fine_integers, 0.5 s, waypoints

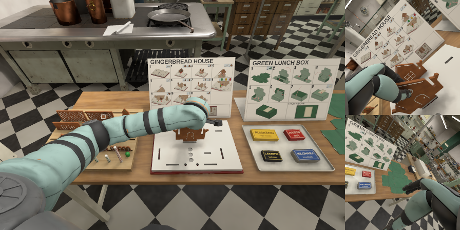R 395 -385 1277, -1 0 -100, 91 -42 -1, 81, tips 13 -10 103, 18 89 104, 3 90 105. L 511 126 991, 6 -1 -100, -90 -43 -5, 1, tips 12 -32 105, 17 -45 106, 4 -46 105. Base. Camera 86 29 1485, 65 27 -71, 37 -93 -1
39542,-38545,127653,-26459,-16815,76,8060,1265,-1035,10330,1783,8899,10428,340,8963,10528,51073,12648,99138,-26349,16665,-862,121,1180,-3151,10464,1698,-4457,10617,355,-4607,10518,0,0,0

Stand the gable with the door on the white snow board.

39537,-38557,127650,-26467,-16821,87,8060,1258,-1031,10331,1785,8896,10429,337,8961,10529,51056,12720,98186,-26351,16670,-858,0,1397,-4446,10060,1669,-3488,10279,383,-4243,10352,-14,10,1
